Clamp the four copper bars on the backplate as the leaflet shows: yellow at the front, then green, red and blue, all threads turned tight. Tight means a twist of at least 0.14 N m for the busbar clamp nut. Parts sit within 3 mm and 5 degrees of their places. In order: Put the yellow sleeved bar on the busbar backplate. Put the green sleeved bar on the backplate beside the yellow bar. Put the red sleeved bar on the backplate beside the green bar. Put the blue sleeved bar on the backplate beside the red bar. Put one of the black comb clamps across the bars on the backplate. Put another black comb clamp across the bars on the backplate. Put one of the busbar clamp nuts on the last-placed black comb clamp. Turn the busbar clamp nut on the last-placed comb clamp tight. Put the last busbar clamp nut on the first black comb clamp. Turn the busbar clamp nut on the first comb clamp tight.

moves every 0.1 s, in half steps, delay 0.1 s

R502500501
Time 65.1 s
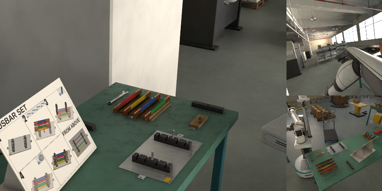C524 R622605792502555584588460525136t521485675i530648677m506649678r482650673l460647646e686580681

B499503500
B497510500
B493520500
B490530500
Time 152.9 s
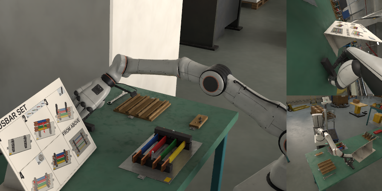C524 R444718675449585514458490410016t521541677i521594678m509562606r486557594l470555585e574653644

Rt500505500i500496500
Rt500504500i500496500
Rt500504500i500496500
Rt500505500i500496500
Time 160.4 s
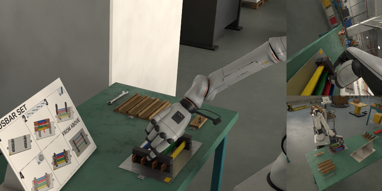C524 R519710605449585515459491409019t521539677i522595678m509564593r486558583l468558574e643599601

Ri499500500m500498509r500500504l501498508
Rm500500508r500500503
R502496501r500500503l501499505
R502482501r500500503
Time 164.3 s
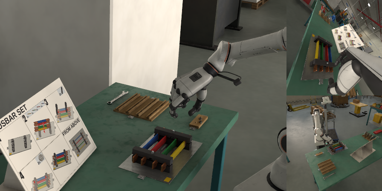C524 R549697658482597513414491449033t522528663i523602660m509562605r486557593l470555585e648600595

R557502603486532488500t502511492i501490498
R558502606485532490500t502512495i501495500
R556506601486530493500t501508499i501495500
R553512594488530494500i501496500
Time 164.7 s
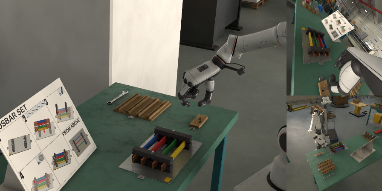C524 R562697680490599504404492473016t524539655i524592656m509562605r486557593l470555585e642599604

R542524575489524495500t500502500
R530538551496514495500i500498500
R519550530t500503500
R509556513503502499500t500500499i500498500l500500499
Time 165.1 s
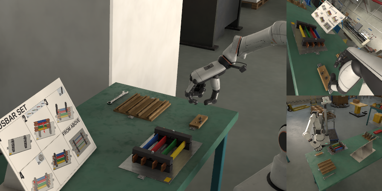C524 R570704694493600497401493488011t524542655i525588656m509562605r486557593l470555585e638601616

R503552504t500502499i500496499m500500497r500500497l500500497
R502540501t500500499i500499500m499500500r499500500l500500499
R500524500t500501500i499502500m500500501r500500501l500500501
R500508500m500500502
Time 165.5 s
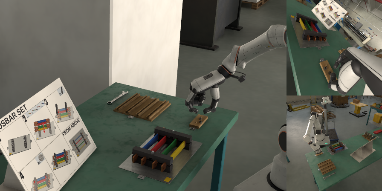C524 R570715696493600498401493488009t524544654i525587656m509562605r486557593l470555584e636602622

Rr500500501
hold
Rt500501500
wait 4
R502500496
hold
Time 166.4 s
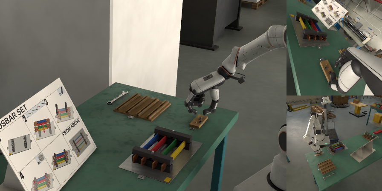C524 R570715696493600498401493488009t524545654i525589656m509562605r486557594l469555585e636602621

R501498498
hold
hold
R501508498
R501518498500498500500
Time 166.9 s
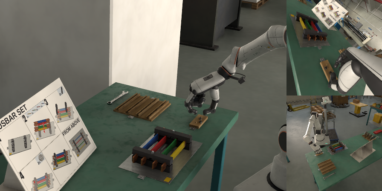C524 R570715696493600498401493488009t524545654i525589656m509562605r486557594l469555585e636602622

R501520498
R500514500
R502512501
R502512501
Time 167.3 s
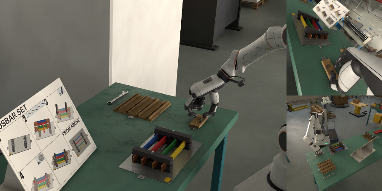C524 R570719695493600498401493487009t524545654i525589656m509562605r486557594l469555585e636603623

hold
R501500498
hold
hold
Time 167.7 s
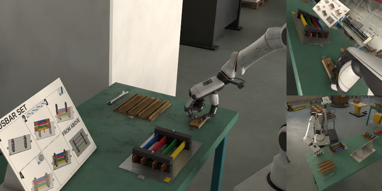C524 R570721695493600498401493487009t524545654i525589656m509562605r486557594l469555585e635603624

Rt500502500i500498500
Rt500504500i500495500
Rt500504500
Rt500503500i501495500
Rt500502500i501495500
Rt500502500i501495500
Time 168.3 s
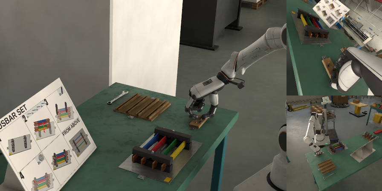C524 R570721695493600498401493487003t524549654i525584657m509562605r486557594l469555585e635603624

Rt500503500i500495500
Rt500504500i500495500
Rt500499500i500499500
Rt500501499i500498498m500500499r500500499l501500499
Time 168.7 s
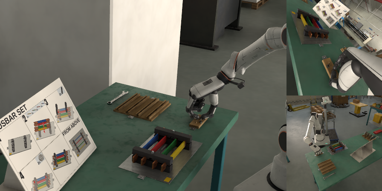C524 R570721695493600498401493487000t524551655i526579658m509562605r486557594l469555585e635603624

Rt501503498i501497497m500499495r500500496l501501496
hold
Rt501504499i501496499m500500495r500500496l501501496
Rm500500495r500500496l501501497
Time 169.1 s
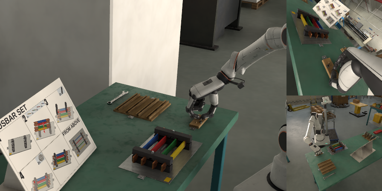C524 R570721695493600498401493487000t525551654i526579656m509561600r486557590l470557581e635603624

Rr500501496l500501497
Rt500504498m500500496r500501496l500501497
R501492498m500501496r500501496l500501497
R501484498
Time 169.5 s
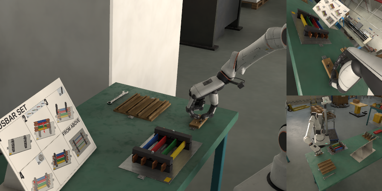C524 R570720695493600498401493487000t524551655i526578657m509561595r486558585l470558577e635603624

R502478501m500501497r500501497l500501497
R502474501500496500500
R500462500498492499500i500497498m500501499r499502498
R499448497498486499500
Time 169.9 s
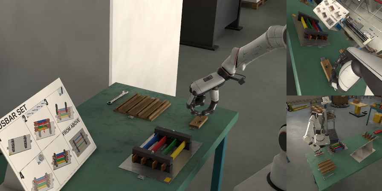C524 R570714696494600498401493484000t524551654i526578657m509563592r486559582l469559574e636602622

R497428492500480500500
R489420481500474500500
R472438454498472499500
R454468427498470499500
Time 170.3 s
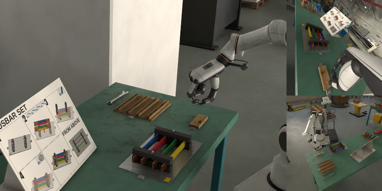C524 R569700693493600498405493469000t524551654i526579657m509563592r485560581l469559574e637601619

R448488413498470499500
R445496409498470499500
R445500409498470499500
R444498407497470501500
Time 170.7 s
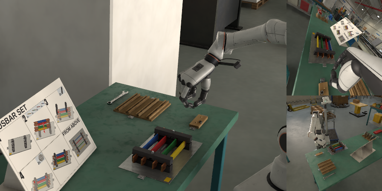C524 R557698674496600497414495449000t524551654i526579657m509563592r485560581l469559574e636601614

R444498407496470503500
R447500410497470501500
R445500409497470501500
R445498409496470503500
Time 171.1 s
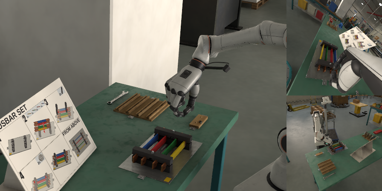C524 R546698654497600496428495430000t524551654i526579657m509563592r485560581l469559574e634600612

R445498409496470503500
R445498409497470501500
R446500407497470501500
R446500407496470503500
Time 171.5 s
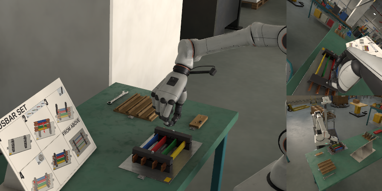C524 R534698634499600495446495416000t524551654i526579657m509563592r485560581l469559574e629601612

R447500410496472503500
R448498413496472503500
R453502420498474504500
R460508433498478504500
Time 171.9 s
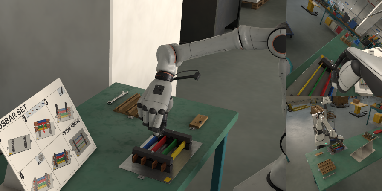C524 R522698614500600494466495406000t524551654i526579657m509563592r485560581l469559574e620603612

R473518452496486503500
R483526471497494501500
R492528485497498501500
R497526492
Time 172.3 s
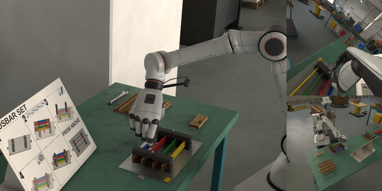C524 R516703605501600494475494403000t524551654i526579657m509563592r485560581l469559574e611606612

R501516498
Rt501503499i501498499m500500501r500500501l501499501
Rt501502499m500500502r500499502l501499502
Ri500498499m500500503r500499503l501499503
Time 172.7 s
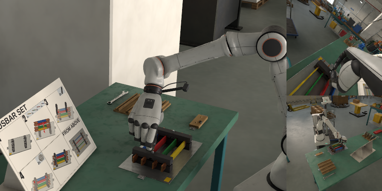C524 R516705604500600493475493403000t524551654i526579657m509563592r486560582l469558574e611606612

Rm500499503
Rm500499503r500500502l501499502
hold
hold
hold
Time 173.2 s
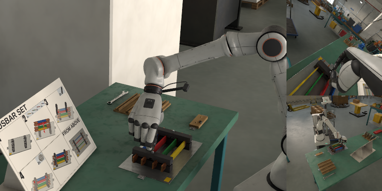C524 R516705605500600493475493403000t525551654i526579657m509562596r486559585l470557578e611606612

hold
R504498500
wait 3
R504500502
R504504502501498503500
R502504501
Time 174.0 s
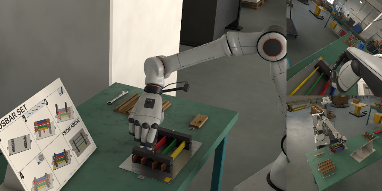C524 R516706605500600493475493403000t525551654i526579657m509562596r486559585l470557578e611606612

R503504499
R503504499
hold
R503500499
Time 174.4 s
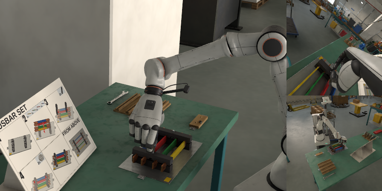C524 R516707605499600493476493403000t525551654i526579657m509562596r486559585l470557578e611606612

hold
R504500502
R504502502
hold
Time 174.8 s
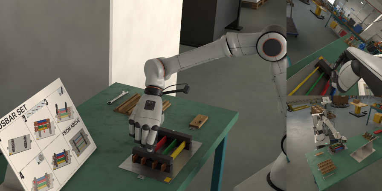C524 R516707605499600493476493403000t525551654i526579657m509562596r486559585l470557578e611606612

hold
hold
Rt500503499i501496499
Rm500501499r500500499l500500499
Ri501496498m500501498r500501498l500501498
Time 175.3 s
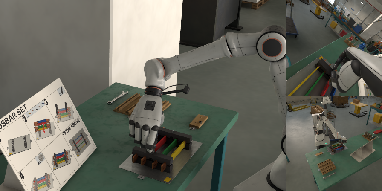C524 R516707605499600493476493403000t525552654i526579657m509562596r486559585l470557577e611606612

Ri501495498m500501497r500501497
Rm500500497l500501498
Rm500500498r500501498
hold
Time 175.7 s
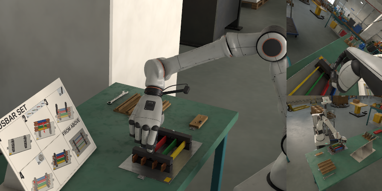C524 R516707605499600493476493403000t525552654i526579657m509563592r486560582l469558575e611606612

R502500501500502500500t500504499m500501499l501500499
R502500501500512500500m500501498r499501498l501501499
R501500503500524500500l500501498
R503502504499542502500t500504498m500500498
R504502505499558502500
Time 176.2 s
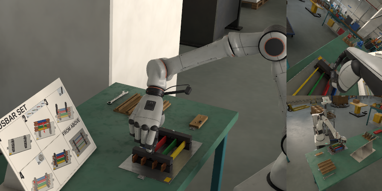C524 R516708605499600493463493408000t524552655i527579657m509564591r485561581l469559573e616604611

R506502505502572501500
R507502504502582501500
R507502504501576503500
R507502504503564504500
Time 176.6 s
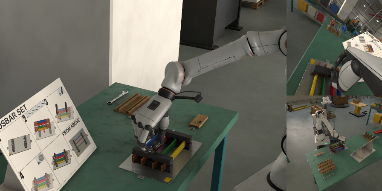C524 R517708606497600495419494442000t523551654i527579657m509564590r485561580l468559573e633600604

R506502501503552504500
R504502500503540504500
R504502500502532501500
R504502500502530501500
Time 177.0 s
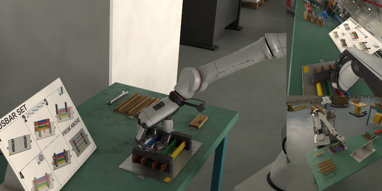C524 R517708606495600497403494475000t523551654i527578657m509564590r485561580l468559573e642599601

R504502500502528501500
R504504500500526500500
R504502500500524500500
R504502500502524501500
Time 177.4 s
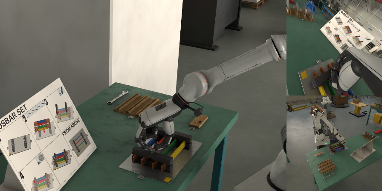C524 R517708606494600498400494496000t523551654i527578657m509564590r485561580l468559573e646599601

R504502500503524499500
R504502500501524498500
R504502500500524500500
R504502500500524500500t502505498r500501499
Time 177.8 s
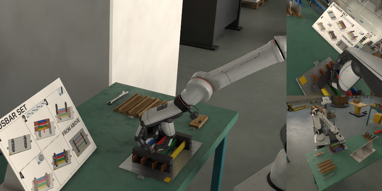C524 R518708607494600500401495515000t523551654i527578657m509564590r485561580l468559573e647599601

R504502500500528500500
R504502500501532498500
R505504498503538499500
R505504498503548499500
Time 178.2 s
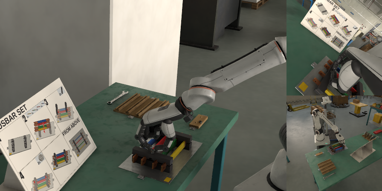C524 R518708607495600501406495534000t524551654i527579657m509564590r485562580l468559572e647599601

R505502498500558500500
R505502496500566500500
R503502495501576498500
R503502495501584498500
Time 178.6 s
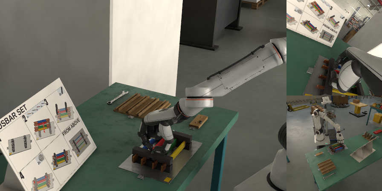C524 R519708607495600504434494575000t524552654i527579657m509564590r485562580l468559572e636600600

R501502494501590498500
R499502493501594498500
R499502493500598496500
R496502494499604497500
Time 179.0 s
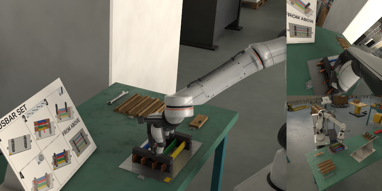C524 R519708606498600507488493599000t524552654i526579657m509564590r485562580l468559572e621603595

R496502494499606497500
R496504495499606497500
R493504496496612498500
R492504498496614498500
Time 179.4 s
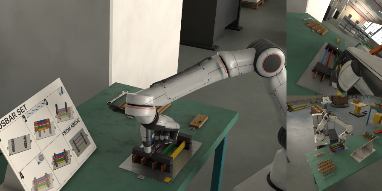C524 R519708604503600506563493577000t524552654i526579658m509564590r485562580l468559572e596613591

R493504501498614499500
R495504502497614501500
R496504503496598500500t502502499i501494497
R498502504496576500500
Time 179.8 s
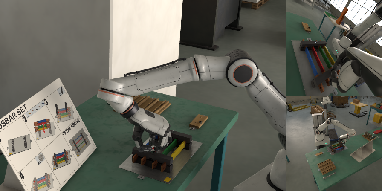C524 R518708603507600501599493491000t524553654i526580657m509564590r485562580l468559572e581625602

R499502502497558501500
R499502502497548501500
R501502503496530503500
R501500503498512504500
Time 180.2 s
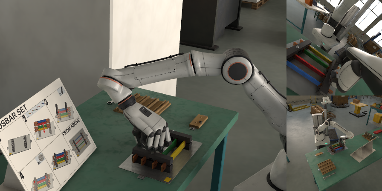C524 R517708603508600498588492454000t525552654i526579657m509564590r485562580l468559572e582625606

hold
hold
hold
R503500504500498500500t500503499i500496498
R504500505500494500500t500501500i500499500
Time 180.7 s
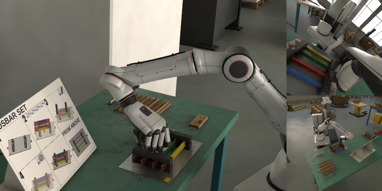C524 R517708603506600497586493449000t525552654i526579657m509564590r485562580l468559572e583624607

R504500505500486500500t500499500i500501500
R504498502500476500500t501498500i501502500
R502496501500460500500t500497500i500502500
R503494499500442500500t500497500i500503500
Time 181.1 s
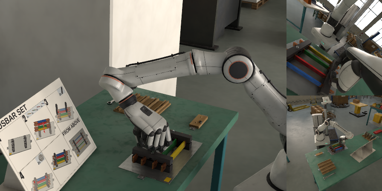C524 R518708604507600497591493458000t525551654i526580657m509564590r485562580l468559572e582624606

R504496497500420500500t499499500i499503500m500499506r500500504l500500503
R505498496503402499500m500499508r500497508l501497507
R505498496504392500500m499500508r501495507l501498505
R505496498504388500500m499500508r500497507l501498507
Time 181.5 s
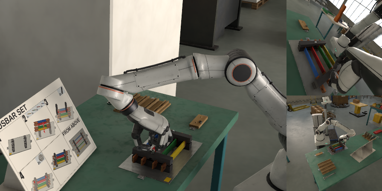C524 R518708604506600501597494525003t525549654i526584657m509562596r486559585l469557577e586621596

R506494501503388499500m500499507r500501504l501499506
R506496501503388499500r500501505l501498504
R506496501504392502500m500500503r500500503l501500502
R506496501504394502500l501500501
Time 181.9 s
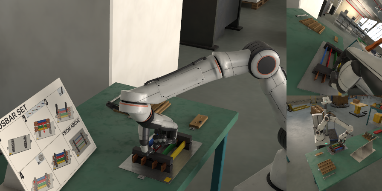C524 R519708605504600505544494590003t525549654i526584657m509562604r486558592l470555584e605609591

R504494502502398501500r500499501
R504496502501402503500m500500501
R504496502501406503500
R503496504501410503500
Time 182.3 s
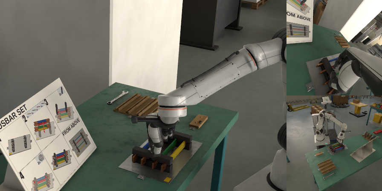C524 R519708606499600506469494595003t525549654i526584657m509562605r486557593l470556584e628601597

R501496503499416502500
R501498503498426504500
R499498502498438504500
R501498503498464504500
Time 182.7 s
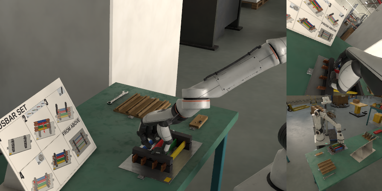C524 R518708607497600504420495560003t525549654i526584657m509562605r486557593l470556584e643599601

R501496503
hold
hold
R502500501t500502500i500497500
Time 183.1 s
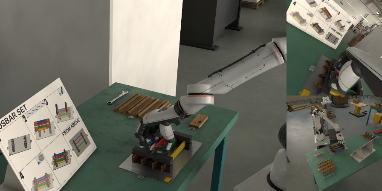C524 R518708607495600503414494551003t525549654i526584657m509562605r486557593l470556584e644599601

R502502501t500505500i500495500
Ri501495500
Rt500499500i501494499
Ri501494500
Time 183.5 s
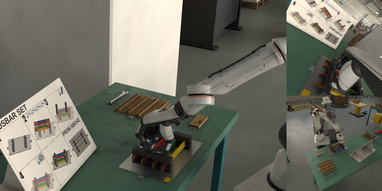C524 R518709606495600503414494551000t524551655i526580657m509562605r486557593l470556584e644599601

R499500502500502500500t500501499i500498499
R502500501500504500500t500504499i500497498m500500497r500500497l500500498
R504502500500508500500m500499495r500500496l500500496
R504500500500522500500t501505499r500500496
